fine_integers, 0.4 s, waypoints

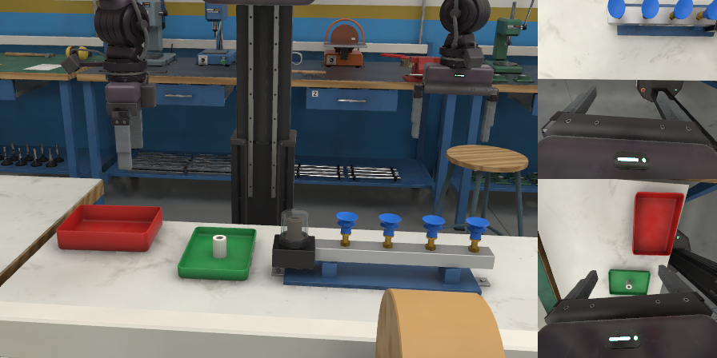R 405 -185 201, 0 0 -100, -99 -14 0, 110. L 291 367 221, 0 0 -100, -9 -100 0, 110. Base. Camera 1301 107 475, -94 -6 -33, -7 100 1
40472,-18544,20103,23653,-20629,17,11000,29143,36692,22052,31364,-1344,-38,11000,0,0,0

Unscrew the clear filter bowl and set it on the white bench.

40491,-18542,20095,23652,-20631,14,11000,30281,34439,21713,30563,-7186,-4,6586,2,6,-1
